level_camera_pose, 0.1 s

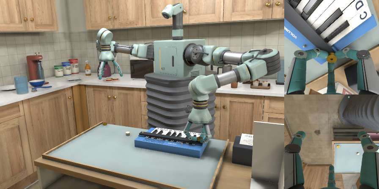R -221 228 1511, 0 100 0, 55 0 -83, 142, tips 0 -82 147, 71 41 147, -71 41 147. L 226 445 970, 0 100 0, 58 0 81, 21, tips 0 18 131, 15 -9 131, -15 -11 132. Base. Camera 505, -1 23 97, 100 4 0
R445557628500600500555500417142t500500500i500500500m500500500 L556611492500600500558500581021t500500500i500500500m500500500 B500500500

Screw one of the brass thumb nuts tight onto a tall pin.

L557611493500600500582500557005t500498499i496503497m504503498
